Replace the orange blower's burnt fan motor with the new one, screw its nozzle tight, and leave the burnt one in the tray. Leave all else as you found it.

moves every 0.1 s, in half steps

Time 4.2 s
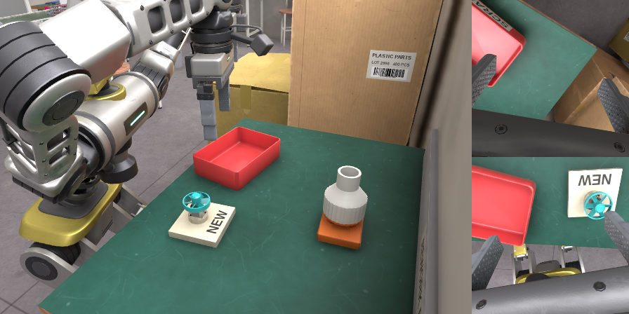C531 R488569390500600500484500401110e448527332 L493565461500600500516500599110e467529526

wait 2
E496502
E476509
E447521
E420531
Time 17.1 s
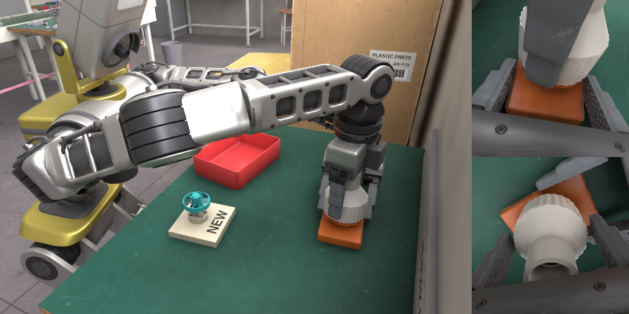C531 R543598368500600500568500574081e475547342 L544608370466542416407500537071e505577460

R500500500498610501500
R498500501500608500500
R500500500500608500500
R500500500500608500500
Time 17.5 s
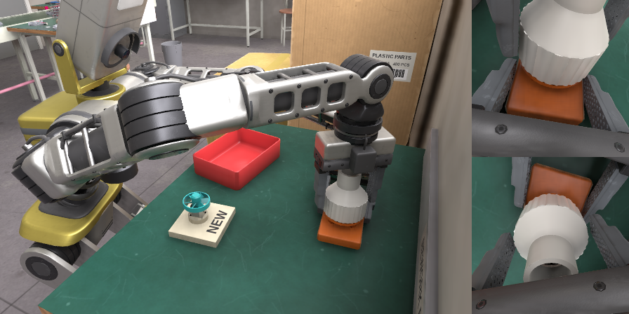C531 R543598368500600500600500502081e475545343 L544608370467542416407500537071e505577460

R500500500500610500500
R500500500500610500500
R500500500500608500500
R500500500500604500500
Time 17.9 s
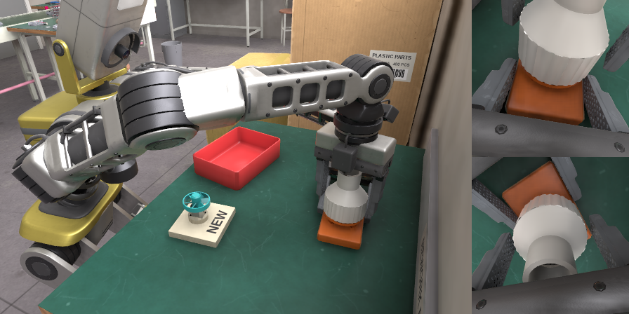C531 R543598368500600500571500430081e474542345 L544608370466542416407500537071e505577460

R500500500500580500500
R500502500501552502500e496484517
R500500500500536500500e492466538
R500498500500520500500
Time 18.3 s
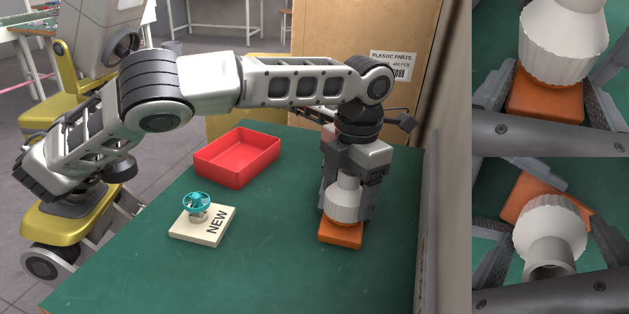C531 R543598368500600500540500408081e473538350 L544608370467542416407500537071e505577460

hold
R499500498500500500500
R500500500500500500479
hold
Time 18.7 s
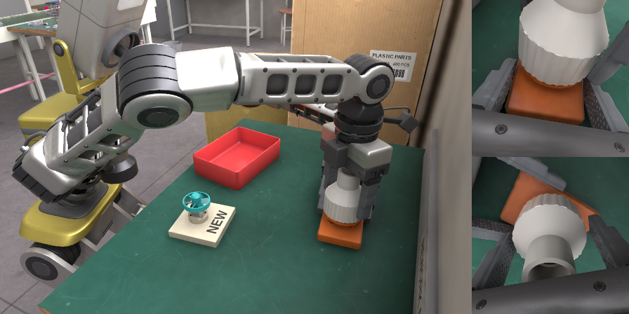C531 R543598368500600500539500408069e473537351 L544608370467542416407500537071e505577460

hold
hold
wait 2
R500500500500456500500e503514481
R500500500500410500500e506526469
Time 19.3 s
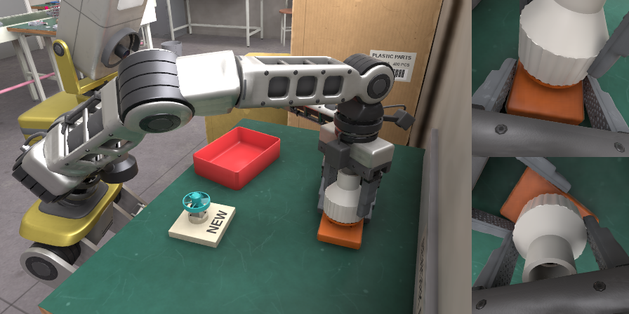C531 R543598368500600500558500419069e473538349 L544608370467542416407500537071e505577460

R500500500500392500500e508534466
R500500500500392500500
R500498500500392500500
R500498500500392500500
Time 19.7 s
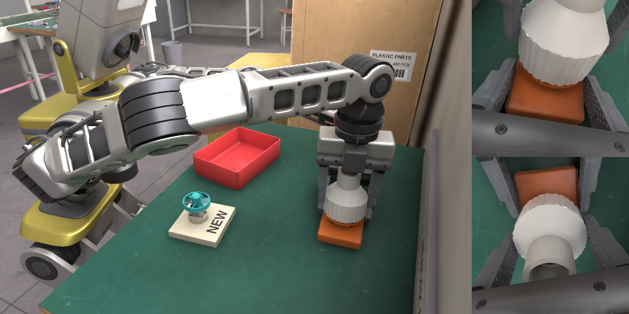C531 R543598368500600500599500485069e475544344 L544608370466542416407500537071e505577460

R500498500502392499500
R500498500502390499500
R500498500500390500500
R500498500500392500500
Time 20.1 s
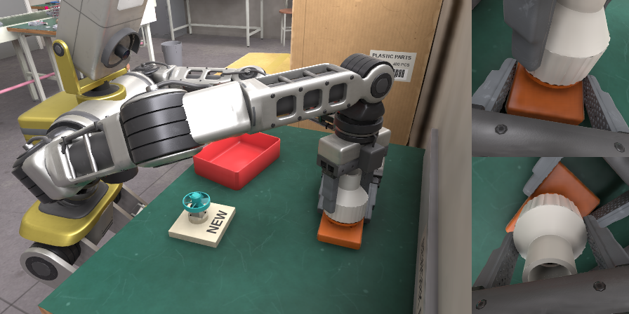C531 R543598368500600500580500561069e475547342 L544608370467542416407500537071e505577460

R500498500500392500500
R498498501500390500500e501504497
R500498500500390500500
R500498500500392500500
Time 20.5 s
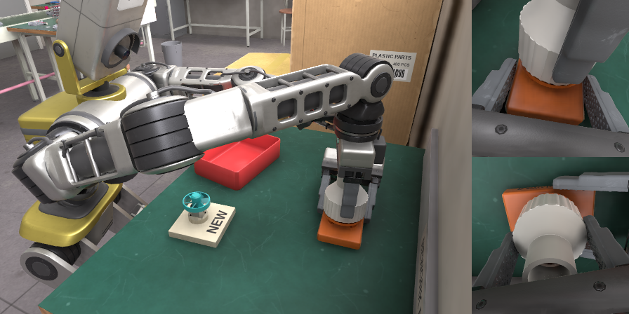C531 R543597368500600500512500599069e476549341 L544608370467542416407500537071e505577460

R500498500501392502500
R498498501501392502500e502504499
R498498501500390500500
R499496498500390500500
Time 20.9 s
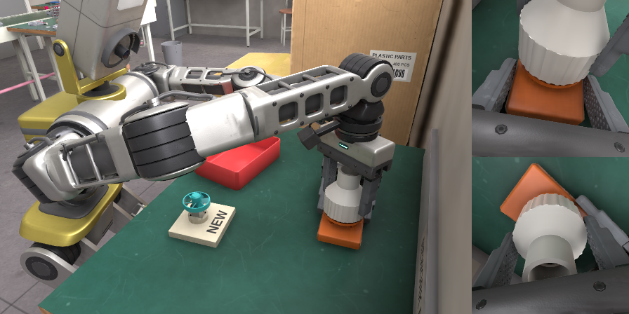C531 R543597368500600500437500578069e476550341 L544608370466542416407500537071e505577460

R500498500500392500500
R500496500500392500500
R500496500500390500500
R500496500500390500500
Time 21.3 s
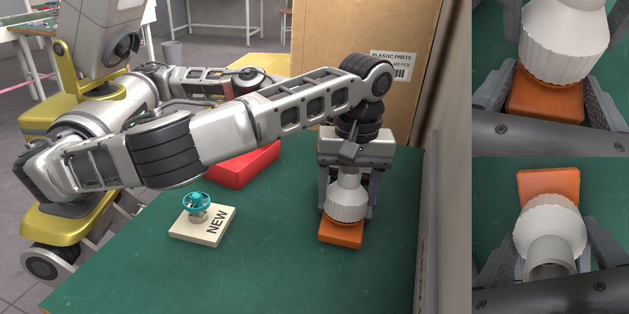C531 R543597368500600500400500509069e477553340 L544607370467542416407500537071e505577460

R500498500500392500500
R499496498500392500500e500502500
R499496498500390500500
R500500500498390501500
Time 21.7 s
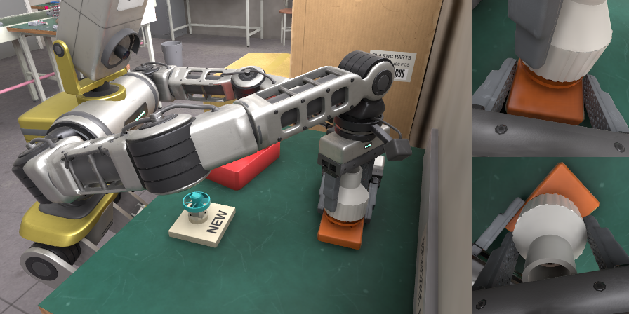C531 R543596368500600500425501434069e477554339 L544608370467542416407500537071e505577460

R500502500498392501500
R500500500500392500500
R500500500500392500500
R500500500500394500500
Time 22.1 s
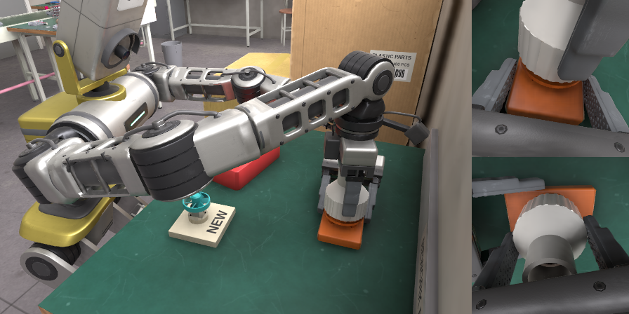C531 R543597368500600500494500400069e478556339 L544608370467542416407500537071e505577460

R500500500500412500500
R500500500500438500500
R500500500500466500500
hold
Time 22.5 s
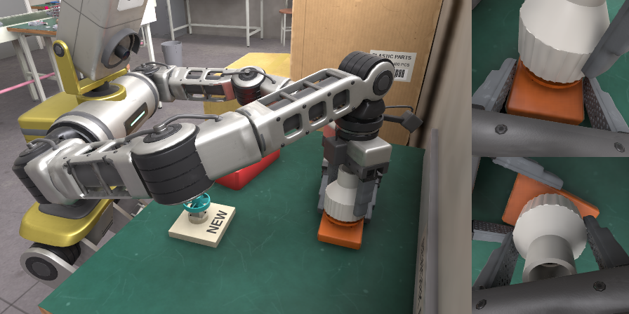C531 R543597368500600500533500406069e478557339 L544608370467542416407500537071e505577460

hold
hold
R500486500
R500474500
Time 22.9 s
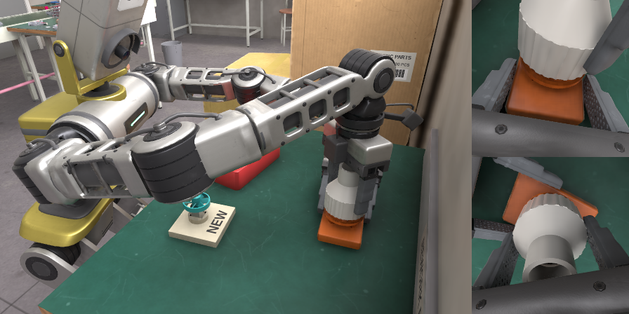C531 R543595367500600500533500405069e478557339 L544608370467542416407500537071e505577460

R498458501
R493454499e506502508
R476464489500504500500
R457488475500510500500
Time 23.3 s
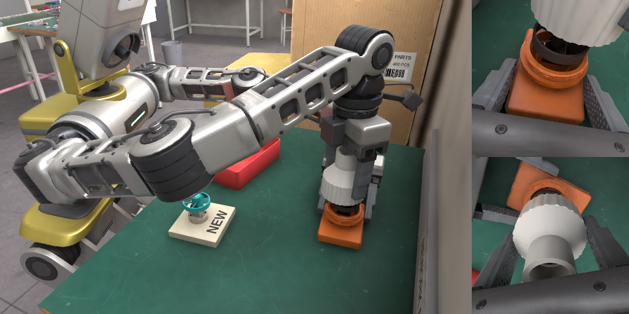C531 R539587366500600500531500405069e478556339 L544608370466542416407500537071e505577460

R433512465500516500500e450500423
R418530461501520502500
R412542457501522502500
R417546457501522502500
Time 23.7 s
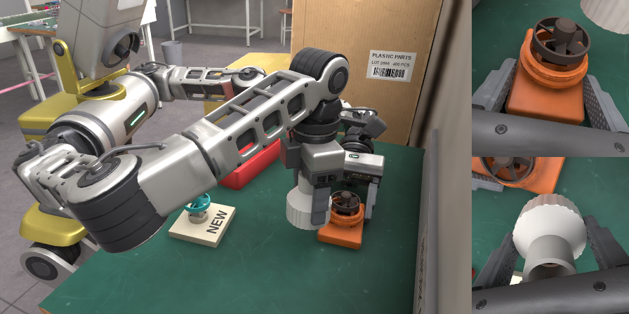C531 R523594357501600500516500401069e466559322 L544608370466542416407500537071e505577460

R436550466501518502500
R459552480501514502500
R481546491499510503500
R492536497498506501500
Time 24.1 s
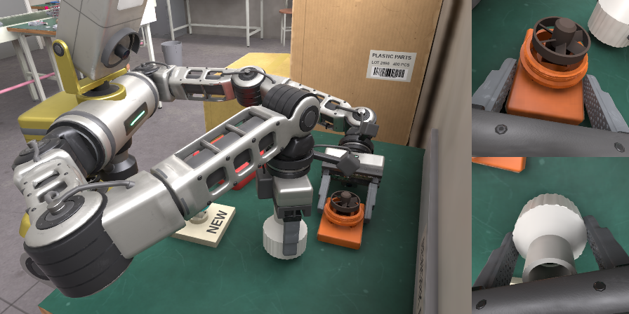C531 R515604353500600500507500400069e458564313 L544608370466542416407500537071e505577460

R500524500500502500500
R500516500
R500510500
hold
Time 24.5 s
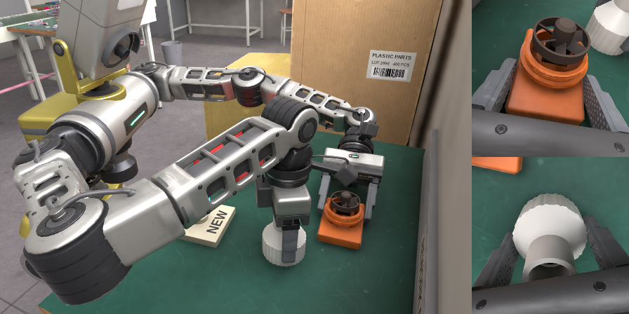C531 R515607354500600500506500400069e457566313 L544608370466542416407500537071e505577460

hold
R500500500500500500516
hold
hold
hold
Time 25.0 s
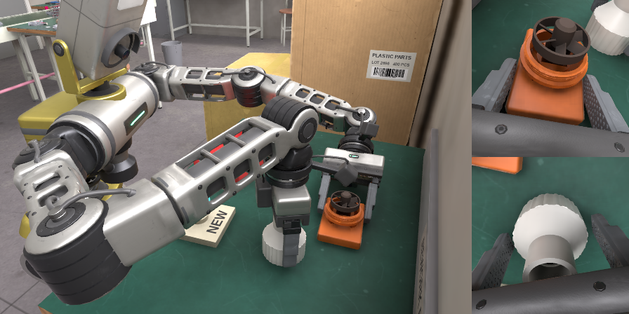C531 R515607354500600500506500400085e457566312 L544608370466542416407500537071e505577460

R502496499
R502484499500502500500
R500466500500504500500
R500438500500508500500
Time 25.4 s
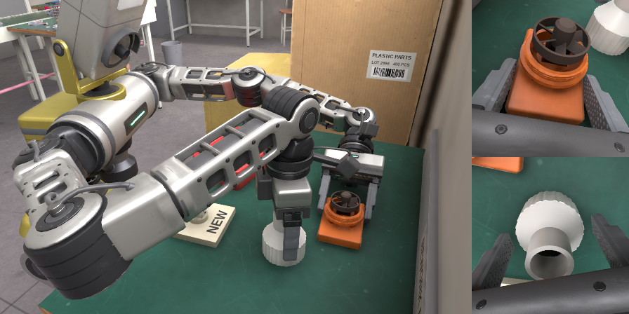C531 R515602353500600500504500400085e457565313 L544608370466542416407500537071e505577460

R501418502500510500500e504460516
R515422509500510500500e509444527
R531442517500510500490e522452536
R563472532500512500500e547468554
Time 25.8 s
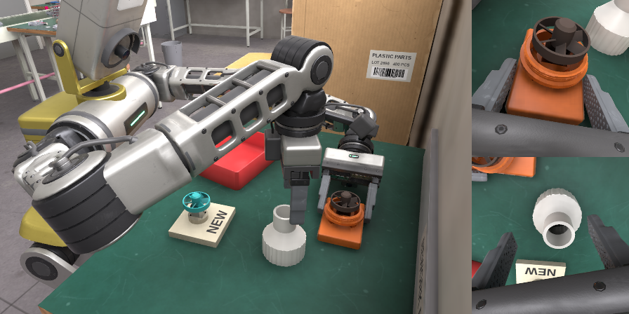C531 R520587356500600500496500400075e460555318 L544608370467542416407500537071e505577460

R589496545500514500488
R600512551500516500500
R594522547499516498500
R569536534499512498500
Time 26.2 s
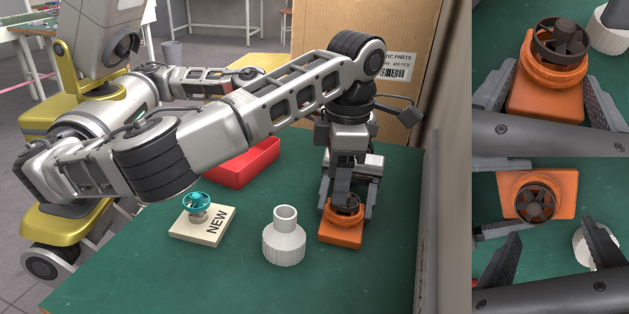C531 R539590366500600500485500401065e475553335 L544608370467542416407500537071e505577460

R541548520499508498500
R518548507499506498500
R507540501500504500500
R502524499500502500500
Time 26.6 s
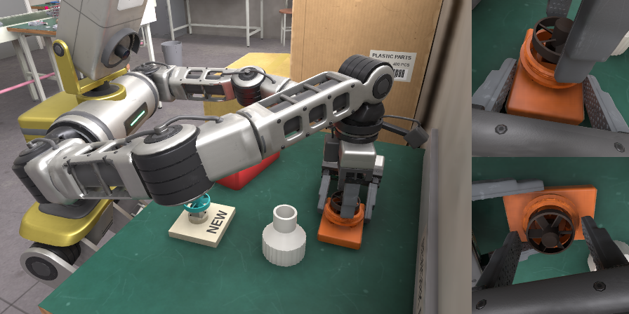C531 R543599368500600500481500402065e478558339 L544608370467542416407500537071e505577460

hold
hold
hold
R500500500500500500471
hold
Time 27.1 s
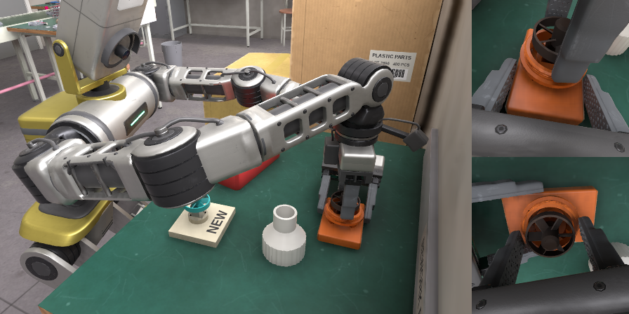C531 R543599368500600500481500402048e478558338 L544608370467542416407500537071e505577460

hold
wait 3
R500494500 L500506500
R500488500 L500512500
R500480500 L500518500
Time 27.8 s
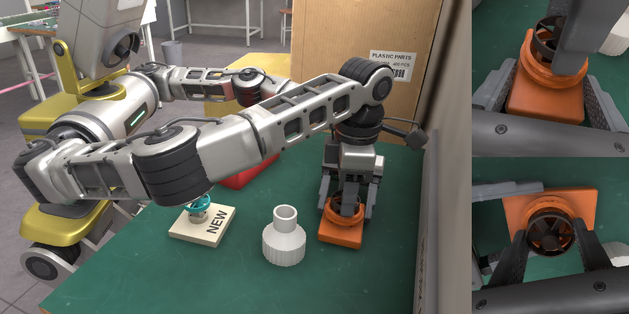C531 R543598368500600500481500402048e479558339 L544608370466541415407500537071e505577460

R500474500 L500522500
R500474500 L500524500
R500470500
R500472500 L500520500
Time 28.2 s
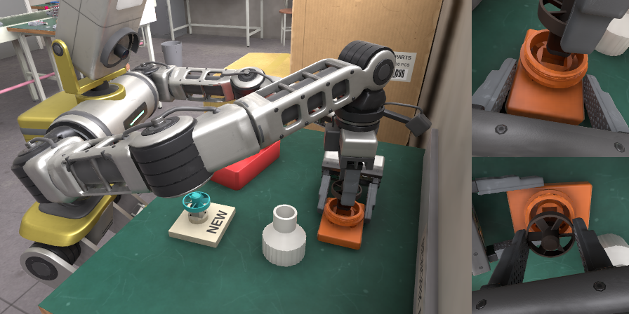C531 R543592368500600500481500402048e478556340 L544608370466541415407500537071e505577460

R500478500 L500514500
R499482503 L500510500
R495480509 L500504500
R475478528 L500502500
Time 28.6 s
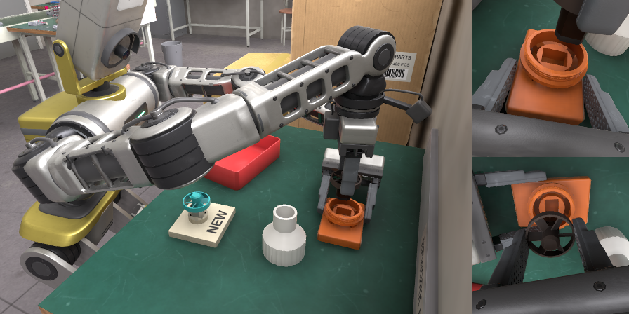C531 R541588369500600500481500402048e478553342 L544608370466541415407500537071e505577460

R453482548 L500500500
R437490566500502500500
R428500576
R425504579e488486492
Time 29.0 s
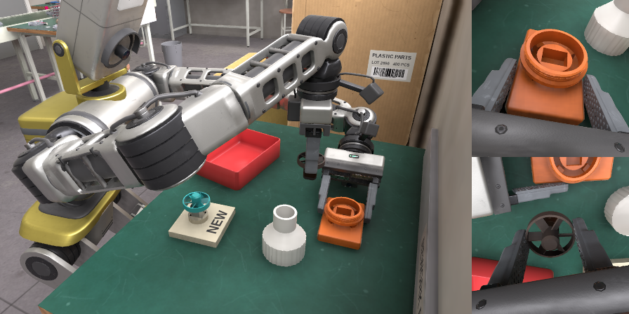C531 R528586384500600500480500402048e475551338 L544608370466542416407500537071e505577460

R423504580e492482501
R423504580
R424504582
R426504581
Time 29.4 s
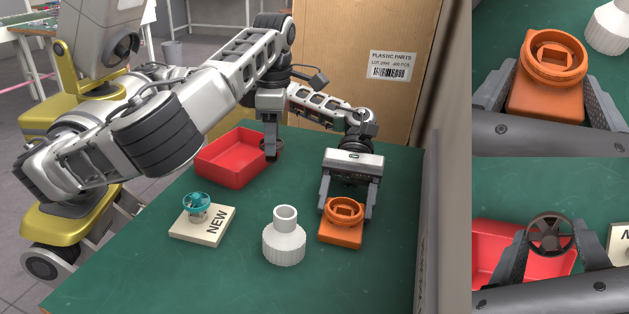C531 R511587401500600500480500402048e475548340 L544608370466542416407500537071e505577460

R427504579
R431504573501502502500
R440502562e502480532
R458502544
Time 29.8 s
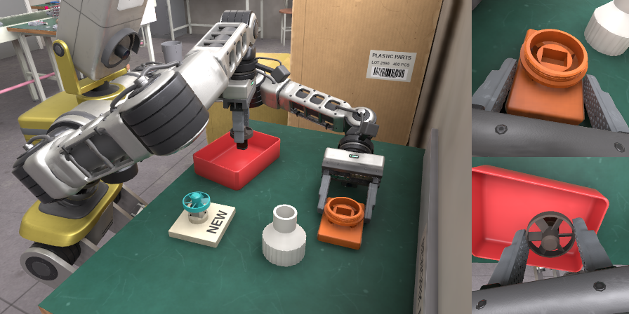C531 R498588415500600500480500402048e476544347 L544608370467542416407500537071e505577460

R474502526
R488500514
hold
R500500500
hold
R500502500
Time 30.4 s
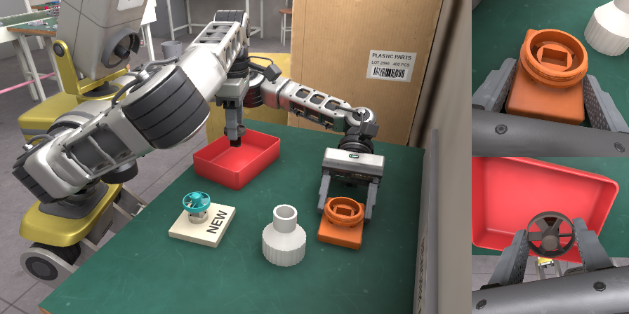C531 R495588418500600500480500402048e476543349 L544608370466542416407500537071e505577460

R500510500
R502524499
R502544499
R500556500
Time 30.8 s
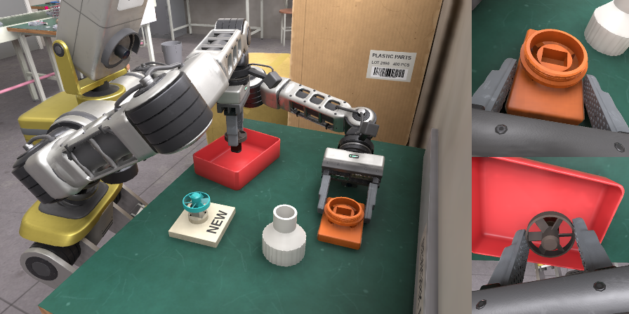C531 R495593418500600500479500402048e477545348 L544608370466542416407500537071e505577460

R500550500
R499536498
R499522498
R500514500
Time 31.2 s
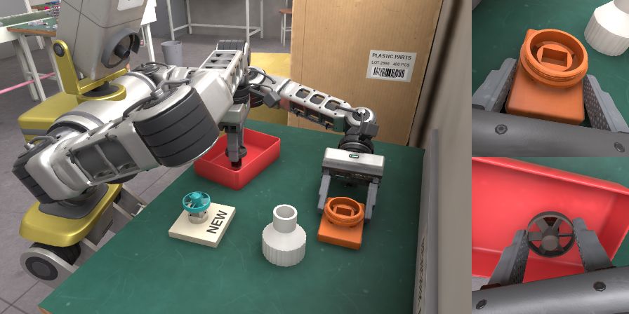C531 R495602418500600500479500402048e479549347 L544608370466542416407500537071e505577460

R501508502
hold
hold
hold
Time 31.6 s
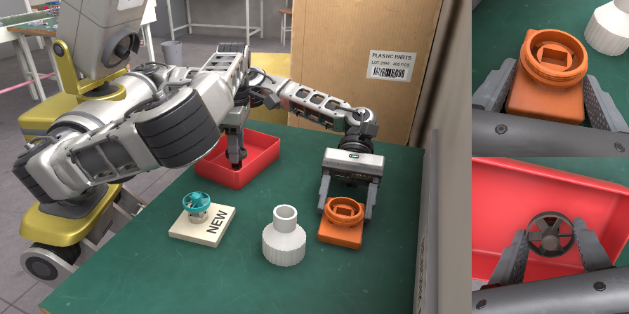C531 R495602418500600500480500402048e479549348 L544608370467542416407500537071e505577460

R500502500500500500515
hold
hold
hold
R499492498
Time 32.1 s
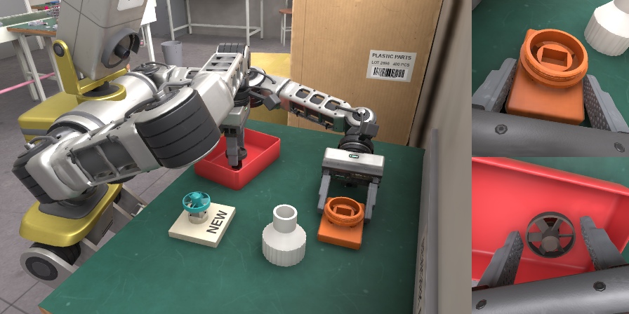C531 R495603418500600500480500402063e479550348 L544608370466542416407500537071e505577460

R500480500e493484499
R501462497
R498444494
R489442474500500500503
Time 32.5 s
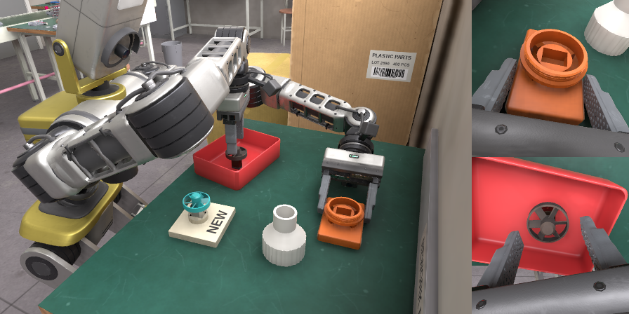C531 R495593417500600500479500402063e477546347 L544608370466542416407500537071e505577460

R480456441
R469474416
R462486399e444508409
R461490393500500500503e434516406
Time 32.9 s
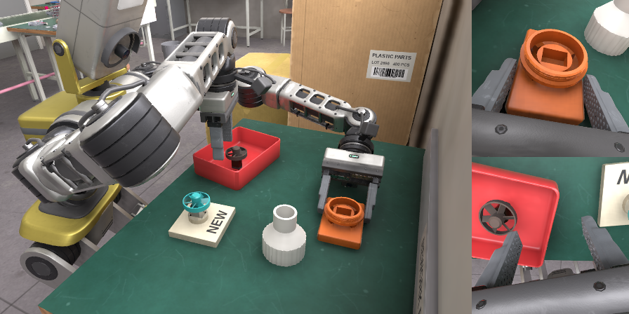C531 R488588398500600500480500402069e468545333 L544608370466542416407500537071e505577460

R460492391e427524409
R460492395e427528420
R464492405e427528431
R472494423
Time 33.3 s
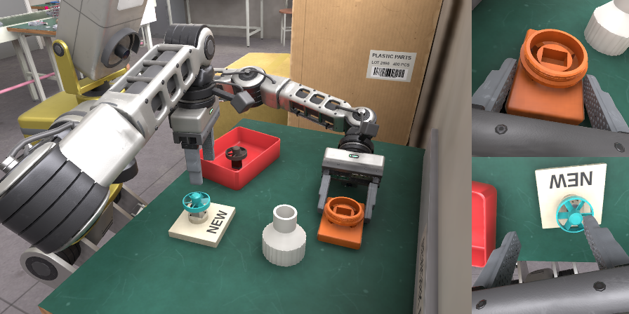C531 R480586377500600501480501402069e453551315 L544608370466542416407500537071e505577460

R480496448
R490498472498500501503
R497500488
hold
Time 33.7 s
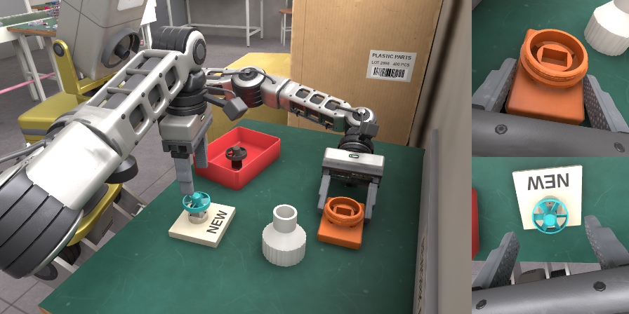C531 R478586371500600500480500402072e447554310 L544608370466542416407500537071e505577460

R500500500
hold
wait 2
R499514503
R497530503500500500496
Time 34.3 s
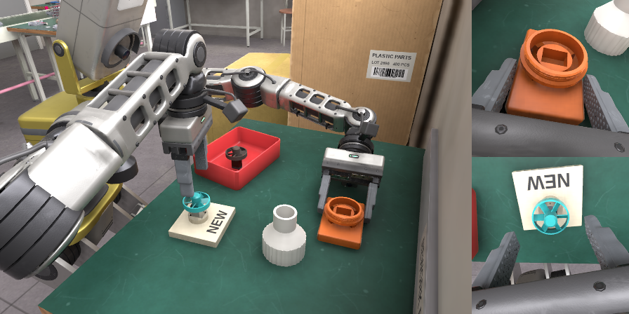C531 R478588372500600500480500402072e447554310 L544608370466542416407500537071e505577460

R496548502
R496558502500500500497
R498552501
R500538500
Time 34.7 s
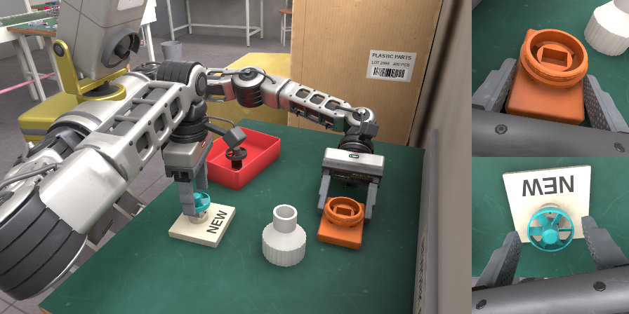C531 R477599372500600500480500402066e447559309 L544608370466542416407500537071e505577460

R501520502
hold
R500500500
hold
R500500500500500500472
